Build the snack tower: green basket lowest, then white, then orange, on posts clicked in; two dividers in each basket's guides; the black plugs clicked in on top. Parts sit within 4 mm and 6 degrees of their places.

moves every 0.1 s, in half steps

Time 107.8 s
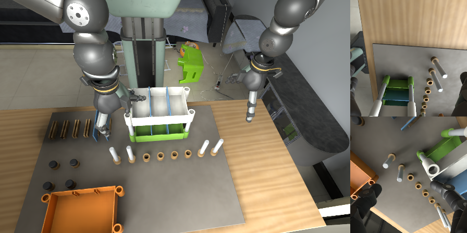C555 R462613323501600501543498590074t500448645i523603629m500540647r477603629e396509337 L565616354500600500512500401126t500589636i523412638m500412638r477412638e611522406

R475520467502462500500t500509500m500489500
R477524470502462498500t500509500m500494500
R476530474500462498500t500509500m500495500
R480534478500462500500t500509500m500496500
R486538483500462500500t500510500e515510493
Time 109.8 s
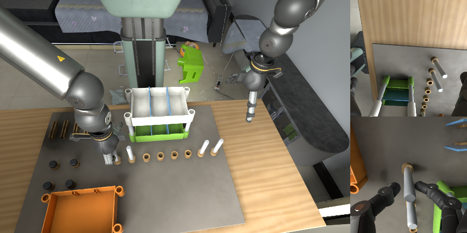C555 R455646312499600504488496599021t500479645i523603629m500517647r477602630e400527332 L565616354500600500512500401126t500589636i523412638m500412638r477412638e611523406

R498504502t500505500m500495500
Rt500505500m500495500
Rt500505500m500494500
Rt500502499i500499501m500495498
Rt500506498i500496504m500489495r500498502
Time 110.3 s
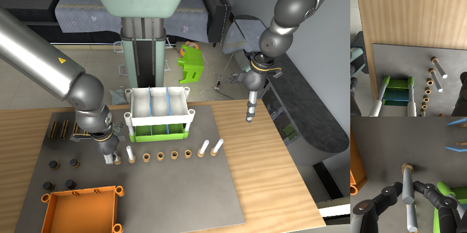C555 R455646312499600504488496599013t500483645i523603629m500513648r477602629e400528332 L565616354500600500512500401126t500589636i523412638m500412638r477412638e611522406

R498494502t500510496i500494505m500483492r500494505
R498486502i500494505r500492507
R498480502t500512496i500494505m500484493r500493506
R498480502i500494505r500494505
R498478502i500494505r500494504
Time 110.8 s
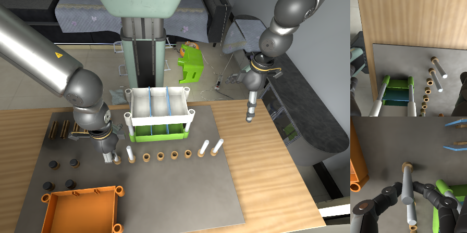C555 R455643312500600503488497599011t500484645i523595635m500512647r477594636e399525333 L565616354500600500512500401126t500589636i523412638m500412638r477412638e611523406

R498476502i500494504
R500462504r500497502
R500434504i500497502r500495503
R501410508i500496503r500495503e491442513
R505400515e490434517
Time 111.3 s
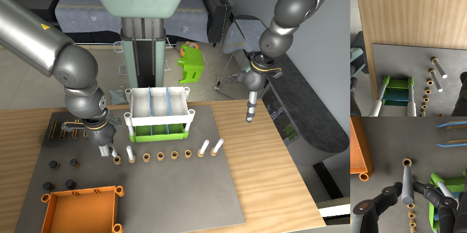C555 R455632312500600503488497599011t500484645i523589640m500512647r477588641e397516335 L565616354500600500512500401126t500589636i523412638m500412638r477412638e611522406

R510398523i500498501r500497502e492438519
R513398531i500501499r500497501e492442521
R518404542e496446522
R523412554e502450520
R528422565i500505497r500497501e506456519
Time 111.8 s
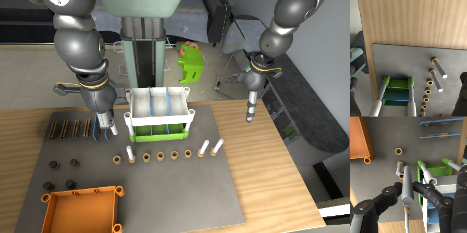C555 R460603322500600503488497599011t500484645i523584643m500512647r477582643e394500341 L565616354500600500512500401126t500589636i523412638m500412638r477412638e611522406

R531432573502498500500r500496502e512460517
R528458565
R520492546
R510512525
R501510510500500500500
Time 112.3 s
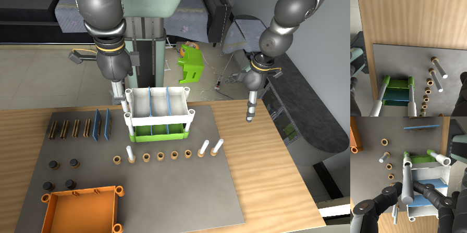C555 R466595336499600503487496599011t500484645i523589640m500512647r477578645e397495343 L565616354500600500512500401126t500589636i523412638m500412638r477412638e611522406

hold
hold
hold
R497512506496500500500
R497524506492500499500
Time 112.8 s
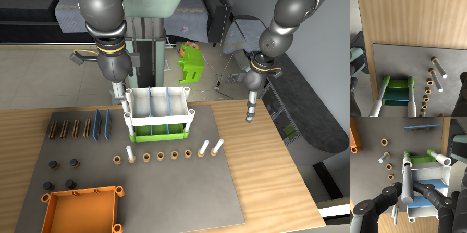C555 R466596337499600502487498599011t500484645i523589640m500512647r477578645e397495342 L565616354500600500512500401126t500589636i523412638m500412638r477412638e611522406

R497526506
R498520504
R498516502
R498512502
R498510502
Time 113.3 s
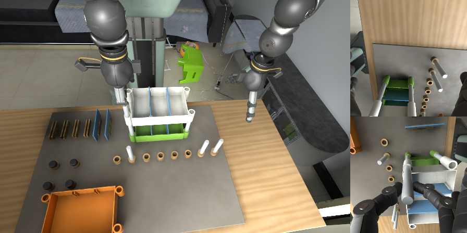C555 R466601337500600500487500599011t500484645i523589640m500512647r477578645e398499341 L565616354500600500512500401126t500589636i523412638m500412638r477412638e611522406

R498510502
R498506502
hold
hold
R498506502t500508497m500488495
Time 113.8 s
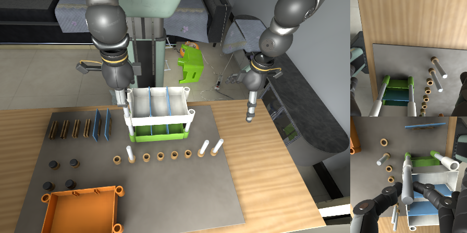C555 R466603337500600500487500599011t500484645i523589640m500512647r477578645e399500340 L565616354500600500512500401126t500589636i523412638m500412638r477412638e611522406

R498512502t500503499m500496499
Rt500499500m500501500
hold
Rt500499500
R498496504t500499500m500500499
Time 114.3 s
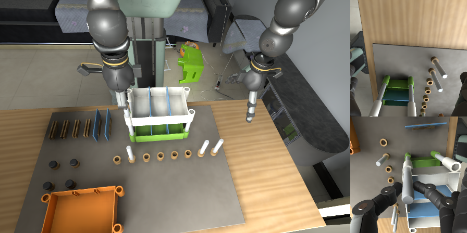C555 R466605337500600500487500599014t500482645i523589640m500514647r477578645e399501340 L565616354500600500512500401126t500589636i523412638m500412638r477412638e611522406

R498484502t500497500m500502500
R498470502t500493500i500505497m500508500r500508496
R497450506t500490500i500506496m500511500r500514492
R495438514t500490500m500511500r500519488
R493456531t500494500i500509493r500513491e490470517
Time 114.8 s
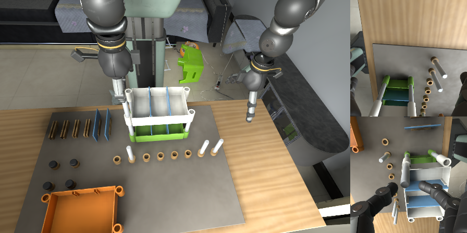C555 R466594339500600500487500599035t500473645i523594637m500525647r477593637e397495343 L565616354500600500512500401126t500589636i523412638m500412638r477412638e611522406

R490488543i500508493r500511492
R493508531i500505495r500507494
R497518512i500504496
R498520502i500503498r500502498
R496524502i500503498
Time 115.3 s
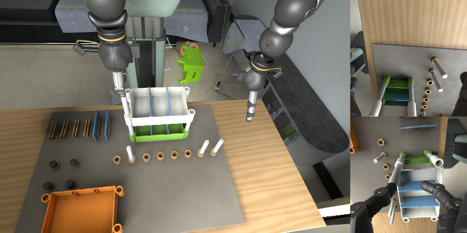C555 R465595343500600498487502599037t500473644i523598633m500527647r477602630e396494343 L565616354500600500512500401126t500589636i523412638m500412638r477412638e611522405

R496522504i500504496
Ri500504497
hold
Rt500497502
R496514504
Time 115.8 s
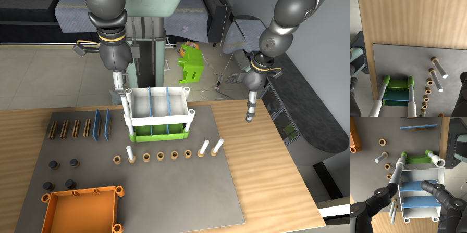C555 R465595343500600497487503599036t500473644i523602630m500527647r477602629e396494343 L565616354500600500512500401126t500589636i523412638m500412638r477412638e611522405

R494490503506494501500
R486466497506488501500t500496503
R460468476506480501500t500498501
R434492459504474500500t500501500e444500517
R426524453502470500500t500502499e447514509
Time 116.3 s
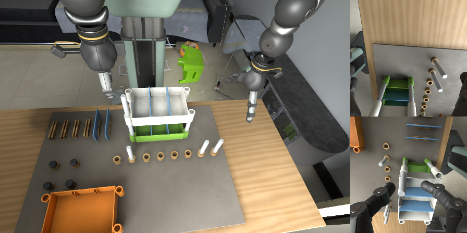C555 R458591338500600500473500596040t500470646i523602629m500527647r477602629e388493347 L565616354500600500512500401126t500589636i523412638m500412638r477412638e611522406

R433548449502470500500e460530498
R451568447502470500500e481540486
R475574445500470500500
R511574449500470502500
R540570456500470502500
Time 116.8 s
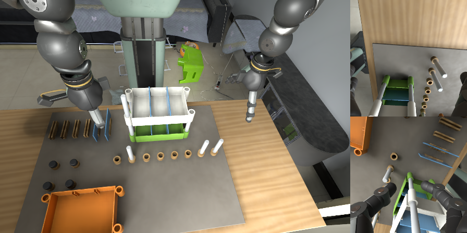C555 R450611322499600502445497583038t500471645i523602629m500527647r477602629e386502342 L565615354500600500512500401126t500589636i523412638m500412638r477412638e611522406

R562564464500470500500
R571560469498470500500
R569564473498472500500
R560568478500472500500e582540480
R538558486500478500500
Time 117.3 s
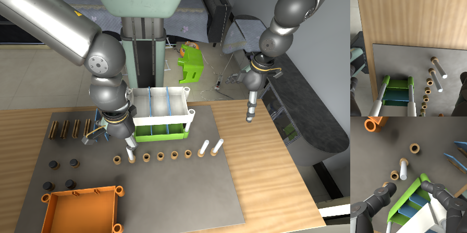C555 R467629314497600503424496565038t500471645i523602629m500527647r477602629e408514334 L565616354500600500512500401126t500589636i523412638m500412638r477412638e611522406

R517540494498486500500
R502522500
R498506504498498498500
hold
hold
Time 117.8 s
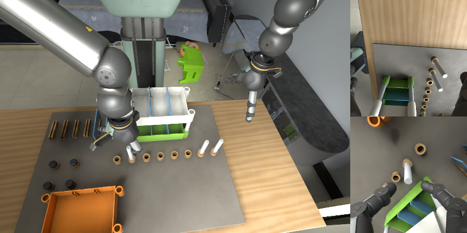C555 R468633314498600502421497562038t500471645i523602629m500527647r477602629e412517333 L565616354500600500512500401126t500589636i523412638m500412638r477412638e611522406

R500498502500500500500
hold
R498510502t500504500m500496500
R498534504t500505500m500494500
R498550504t500505500
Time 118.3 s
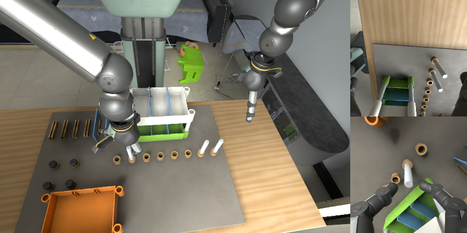C555 R469638314497600502421497562031t500474645i523602629m500523647r477602629e413520333 L565616354500600500512500401126t500589636i523412638m500412638r477412638e611522406

R498550504t500505500m500494500
R498540502t500505500m500494500
R498526502t500505500m500494500
R498514504t500505500m500494500
Rt500505500m500494500
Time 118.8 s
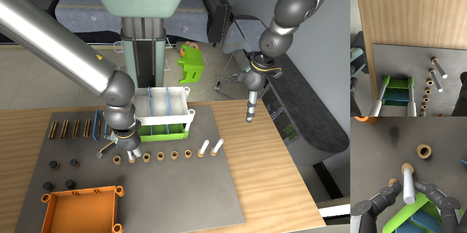C555 R469646314497600502421497562017t500481645i523602629m500515647r477602629e415526332 L565616354500600500512500401126t500589636i523412638m500412638r477412638e611522406

Rt500505500m500494500
Rt500505500m500494500
Rt500503499m500495498
Rt500506497i500496503m500489495r500496503
R498496502t500510495i500494505m500483491r500494505
R498488502i500494505r500494505
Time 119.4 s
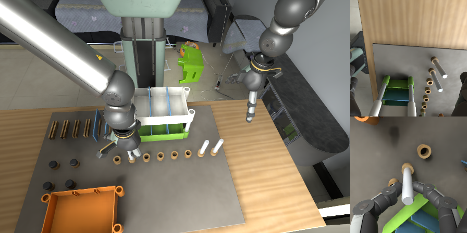C555 R469646314497600502421497562011t500483645i523599632m500512647r477599631e415526332 L565616354500600500512500401126t500589636i523412638m500412638r477412638e611522406

R498480502t500511496i500494505m500483493r500494505
R498478502i500494505r500494505
R498478502i500493505r500493505
R498476502i500493504r500493504
R498460502i500494504r500493504
